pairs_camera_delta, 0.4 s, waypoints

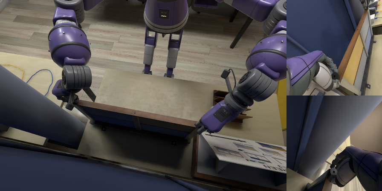R -288 18 652, 4 42 91, -96 -22 15, 18, tips 15 31 124, 24 63 125, 6 64 125, -10 43 56. L 223 104 592, 4 41 91, 77 -59 24, 17, tips 15 -30 124, 24 -63 125, 6 -63 125, -10 -43 56. Base. Camera 1657, -4 -42 -91

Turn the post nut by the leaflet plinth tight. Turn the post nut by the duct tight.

R: position x=-1 y=-1 z=+0 rotation rx=+0.2 ry=+2.5 rz=+5.9 grip=-15 thumb thumb_x=+2 thumb_y=+11 thumb_z=-3 index index_x=-1 index_y=-4 index_z=-1 middle middle_x=+0 middle_y=-7 middle_z=-2 ring ring_x=+0 ring_y=-1 ring_z=+0 | L: position x=+0 y=+0 z=+0 rotation rx=+0.2 ry=+2.2 rz=+4.7 grip=-15 thumb thumb_x=-1 thumb_y=-12 thumb_z=-4 index index_x=-1 index_y=+6 index_z=-2 middle middle_x=+0 middle_y=+5 middle_z=-2 ring ring_x=+0 ring_y=+0 ring_z=+0 | base forward=+0 left=+0 turn_left=+0.0
